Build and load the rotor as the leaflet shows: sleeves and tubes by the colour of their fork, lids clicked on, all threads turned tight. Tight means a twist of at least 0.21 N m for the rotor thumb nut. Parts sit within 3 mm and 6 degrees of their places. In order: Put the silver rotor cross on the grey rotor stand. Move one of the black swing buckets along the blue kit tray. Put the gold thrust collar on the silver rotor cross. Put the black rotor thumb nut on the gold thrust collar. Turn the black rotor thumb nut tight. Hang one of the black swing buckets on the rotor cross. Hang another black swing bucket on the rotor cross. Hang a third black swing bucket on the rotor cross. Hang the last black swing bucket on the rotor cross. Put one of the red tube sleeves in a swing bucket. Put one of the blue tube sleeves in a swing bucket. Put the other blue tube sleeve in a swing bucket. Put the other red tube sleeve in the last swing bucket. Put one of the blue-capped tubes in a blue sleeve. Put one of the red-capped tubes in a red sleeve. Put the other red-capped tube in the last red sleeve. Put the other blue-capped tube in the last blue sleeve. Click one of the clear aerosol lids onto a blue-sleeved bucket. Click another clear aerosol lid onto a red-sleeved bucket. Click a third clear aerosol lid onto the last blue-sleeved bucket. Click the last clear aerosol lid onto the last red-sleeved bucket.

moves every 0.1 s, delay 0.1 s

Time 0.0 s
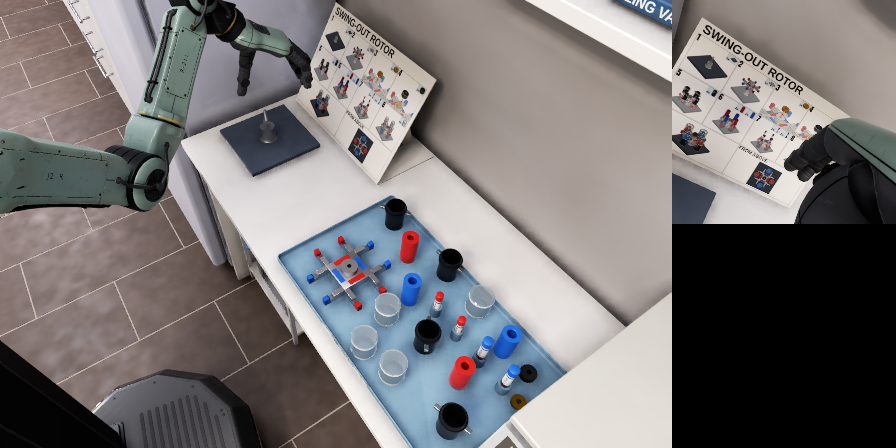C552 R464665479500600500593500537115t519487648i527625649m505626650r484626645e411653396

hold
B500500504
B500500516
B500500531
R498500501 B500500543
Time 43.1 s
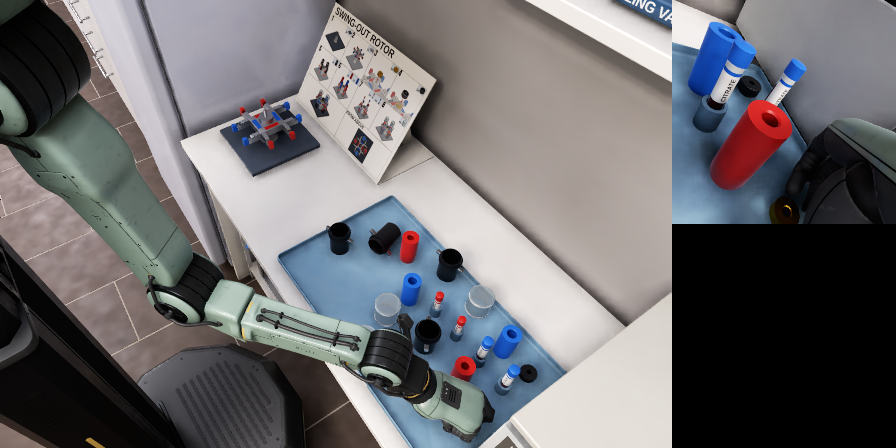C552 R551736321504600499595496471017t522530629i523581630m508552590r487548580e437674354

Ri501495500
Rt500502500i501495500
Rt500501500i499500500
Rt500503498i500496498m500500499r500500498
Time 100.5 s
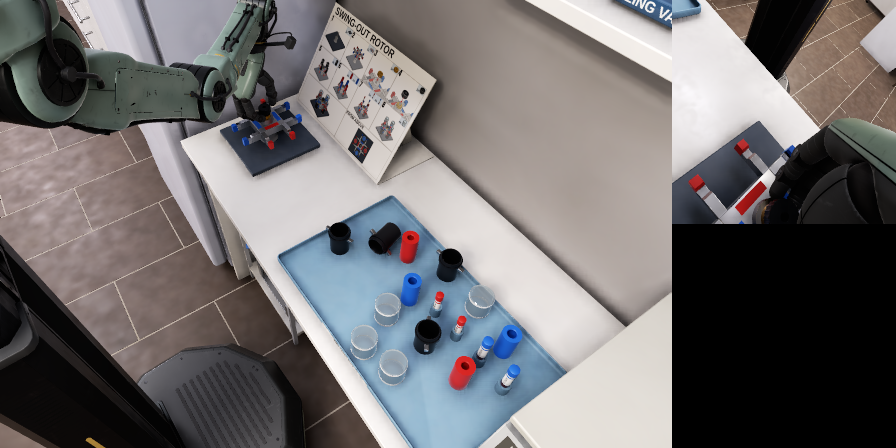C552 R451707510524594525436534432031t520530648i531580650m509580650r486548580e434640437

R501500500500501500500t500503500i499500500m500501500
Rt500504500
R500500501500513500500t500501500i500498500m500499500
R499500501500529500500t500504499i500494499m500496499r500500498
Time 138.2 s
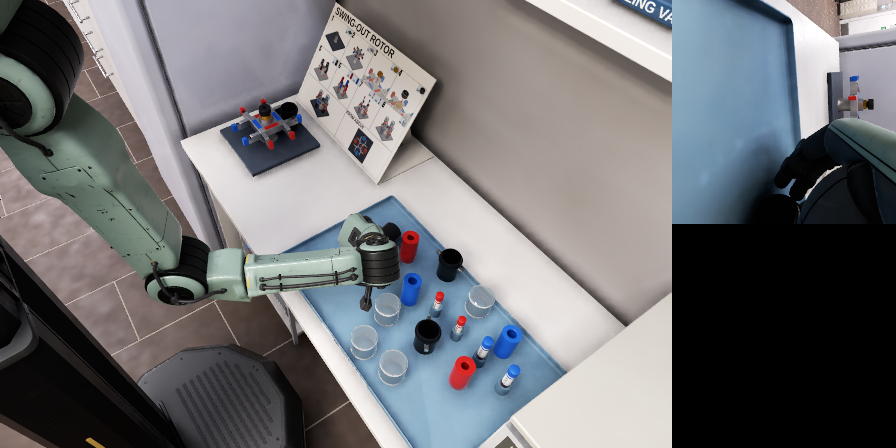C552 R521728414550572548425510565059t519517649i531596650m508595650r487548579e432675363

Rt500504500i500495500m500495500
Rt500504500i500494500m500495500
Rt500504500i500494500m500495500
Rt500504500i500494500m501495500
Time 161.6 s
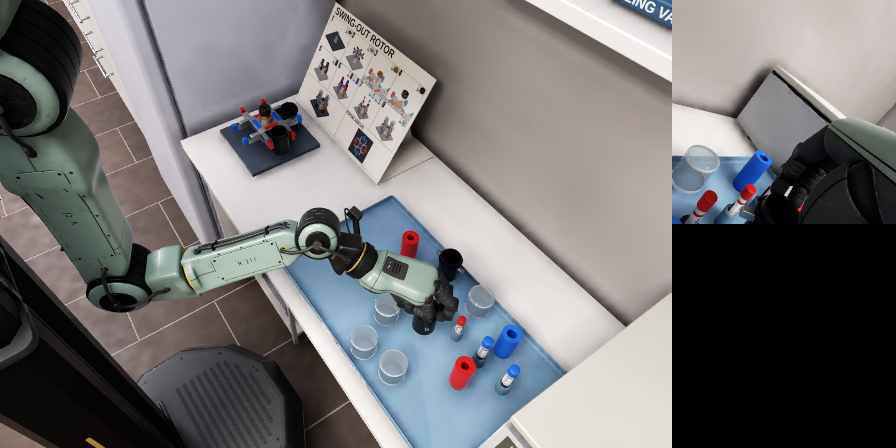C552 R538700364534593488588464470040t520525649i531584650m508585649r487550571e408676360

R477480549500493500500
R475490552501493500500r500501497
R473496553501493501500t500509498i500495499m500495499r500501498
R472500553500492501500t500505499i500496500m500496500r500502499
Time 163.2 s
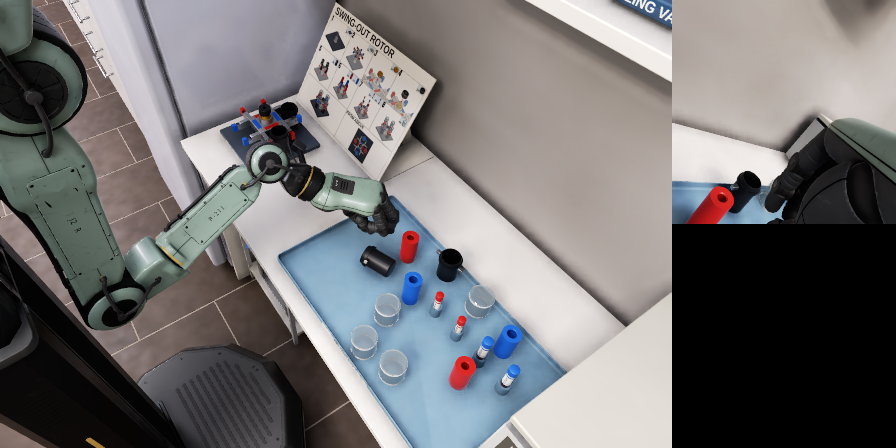C552 R519694400536593493592463485003t520544649i531566650m508567650r487548580e404675353

R501502500498497501500t500496500i500506500m500505500
R501506501495492504500t499492500i500513500m500510500
R502510502492487506500t499489500i500516500m500513500
R502513503489482507500t500489500i500512500m500511500
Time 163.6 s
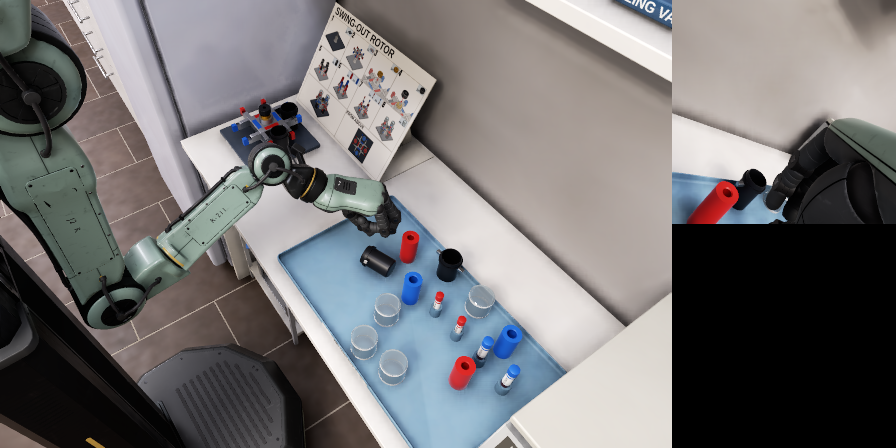C552 R519696401533594491594466495014t519540649i531573650m508573650r487548580e405675353

R502515503487480507500t500489500i500510500m500511500
R501515503486479506500t500489500i500510500m500511500
R501515504485478505500t500489500i500510500m500511500
R501516504485478503500t500489500i500511500m500510500
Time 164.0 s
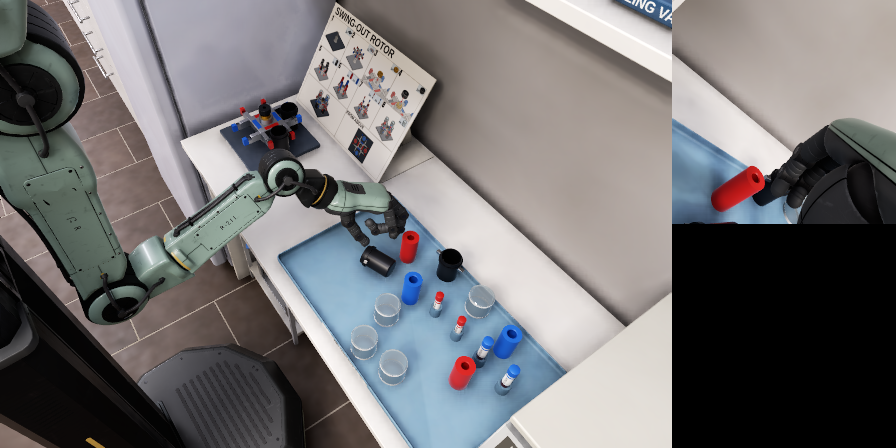C552 R520704402528594479592480535046t519524649i531589650m508590650r487548580e406676356

R501515504485478501500t500489500i500511500m500510500
R500516503485478500500t500490500i500509500m500509500
R499515503486479499500
R499514502487481498500
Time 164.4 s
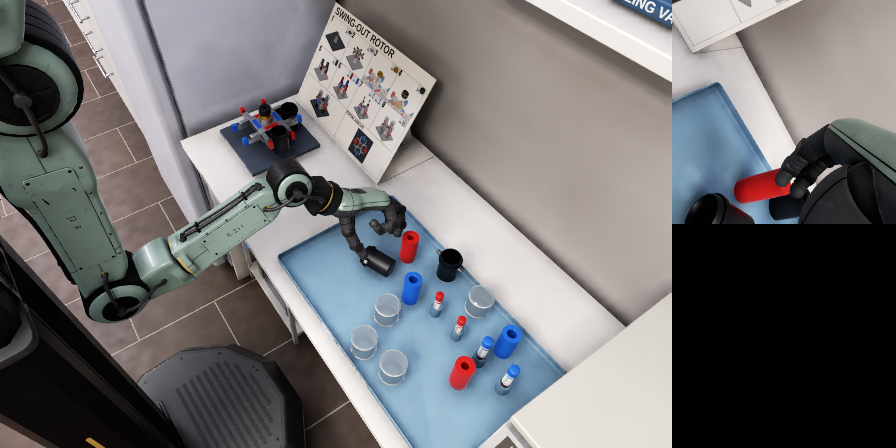C552 R520711403537587468574492566070t519512649i531601650m508601650r487548580e405676356

R499511502489483497500
R499509501492486497500
R500506500495491498500
R500503500
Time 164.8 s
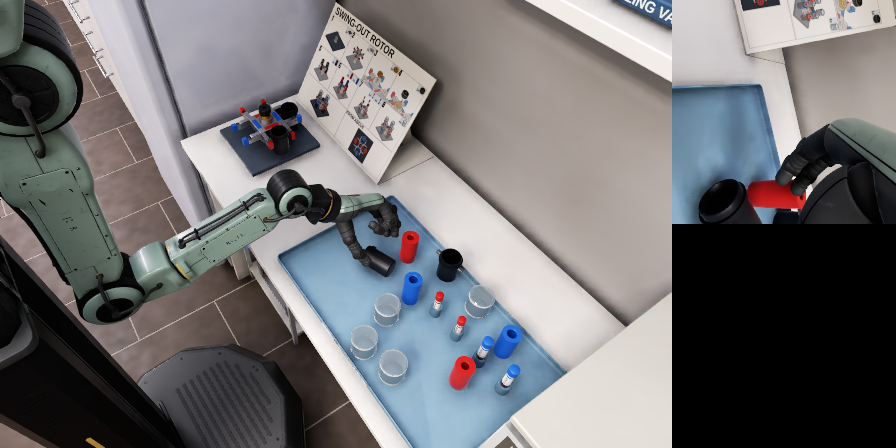C552 R520714403548581466559499581071t519511649i531601650m508602650r487548580e404676355

R500501500499499500500
hold
hold
R500511500
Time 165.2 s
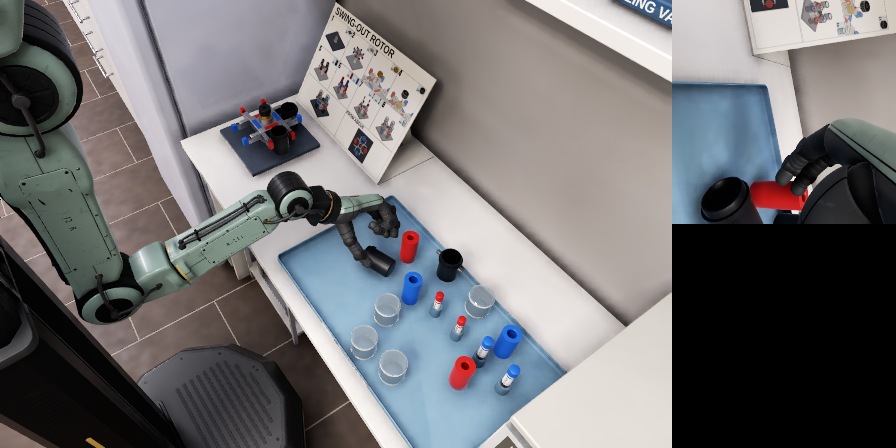C552 R520715403548581466558500582071t519511649i531601650m508602650r487548580e404676355

R500522500501500500500
R500525500
R500522500500499500500
R500518500
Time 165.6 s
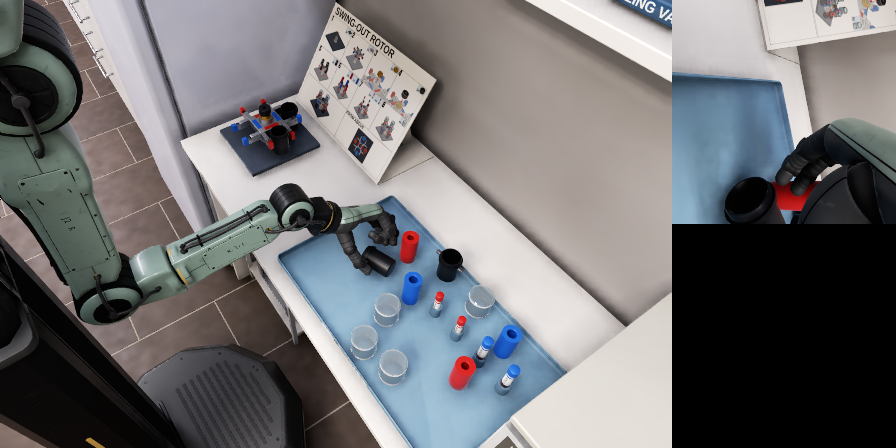C552 R521723403548581466558500582071t519511649i531601650m508602650r487548580e403675355

R500513500
R500507500
hold
hold
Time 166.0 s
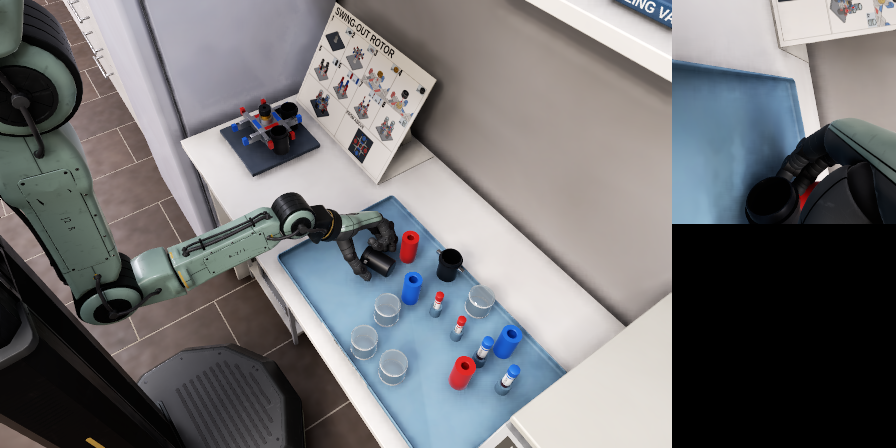C552 R521728403548581466557500582071t519511649i531601650m508602650r487548580e403675355

hold
Rt500504500i500498500m500497500
Rt500506500i500496500m500495500
Rm500495500
Rt500504500i500496500m500495500
Rt500504500i500495500m500495500
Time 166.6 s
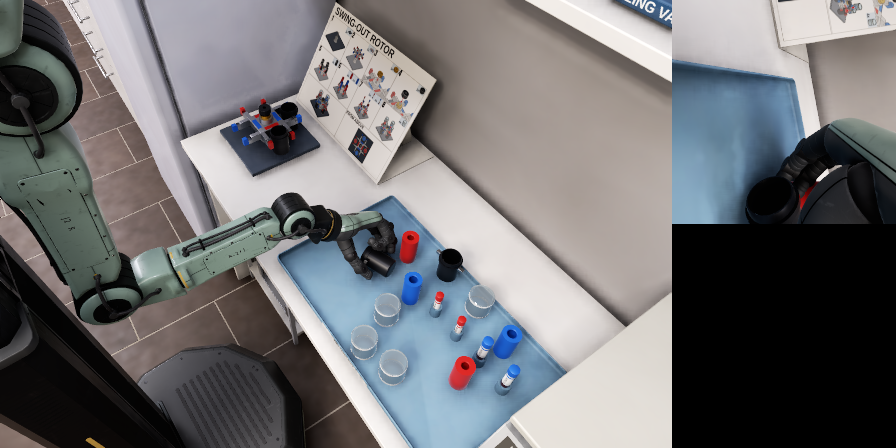C552 R521728403548581466557500582061t519517649i531597650m508596650r487548580e403675355

Ri500495500m500495500
Rt500504500i500494500m500495500
Rt500504500i500494500m500495500
Rt500504500i500494500m500495500
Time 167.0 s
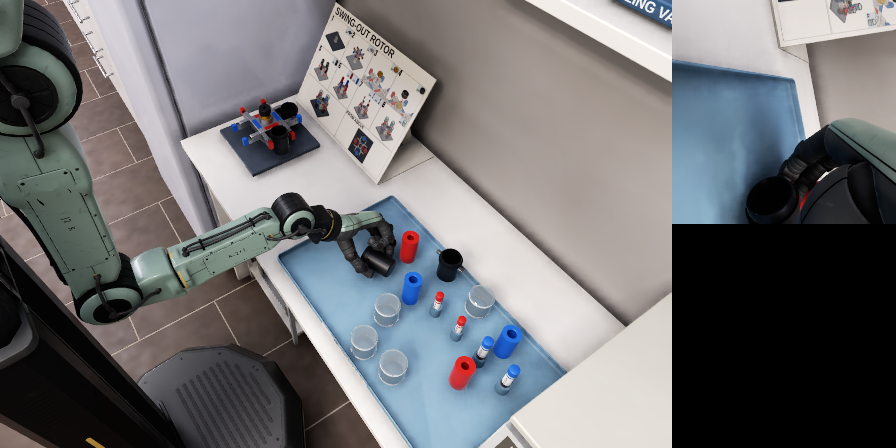C552 R521728403548581466557500582049t519521649i531590650m508589650r487548580e403675355

Rt500504500i500494500m500495500
Rt500499500i500494500m500495500
Rt500499500i500493500m500495500
Ri500493500m500501500
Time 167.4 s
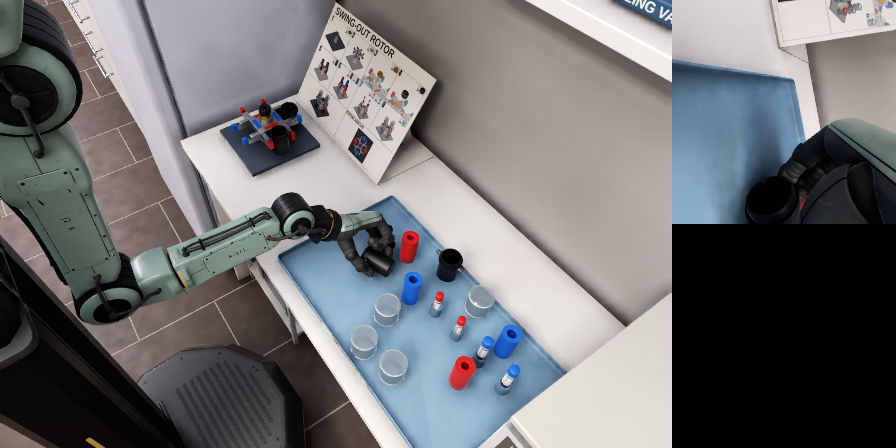C552 R521728403548581467557500582043t519521649i531583651m508584650r487548580e403675355

Ri500492499
Rt501509499i500495498m500497499r500500499
Rt501516498i499493498m500492498r500500497
Rt501518497i499494498m499491498r500500496
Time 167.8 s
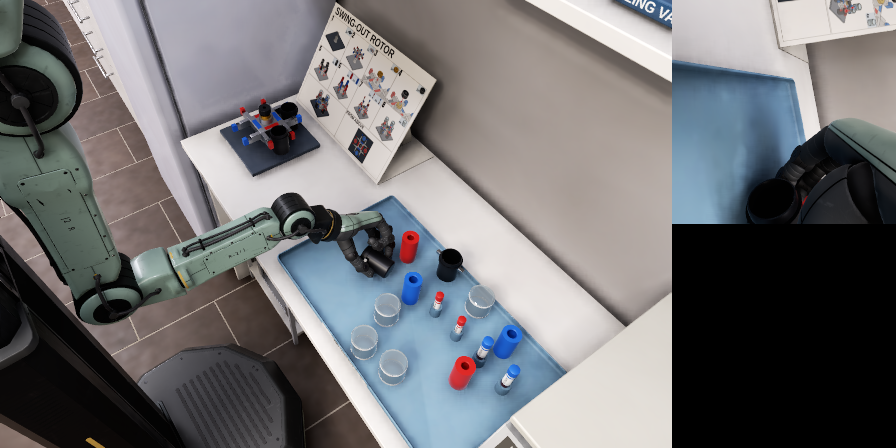C552 R521728403548581467557500582038t519524649i531580650m508582649r487548578e403675355

Rt501512498m499495499r500500496
R500490501500501501500r500500497
R500473501501503502500r500500497
R501464502503507504500t501512498m500494498r500500497
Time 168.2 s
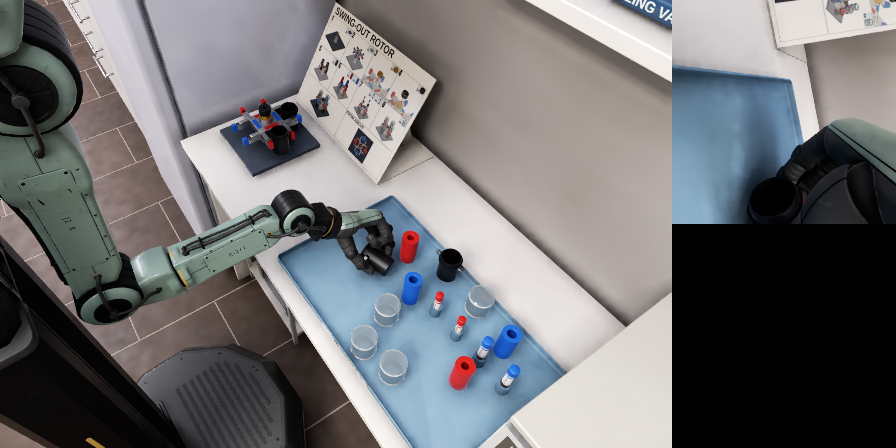C552 R520723404546582466559500581037t519525649i531580650m508582650r487548574e404676355

R500466504506513507500t501514498i499492498r500501497
R500474505509517509500t501516497i499491498m500493498r500501497
R501484506510519509500r500501497
R501491505510519509500
